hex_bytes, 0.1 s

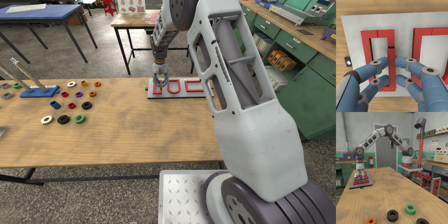R -47 514 627, -1 100 0, 100 1 2, 8, tips 18 -12 146, 18 12 146, -18 13 146, -18 -11 147. Base. Head 0 53. Camera 566, 0 80 60, 100 0 0

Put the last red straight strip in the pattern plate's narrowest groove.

802800806800800800FFF800800800800800800800800800800800800800800800800800
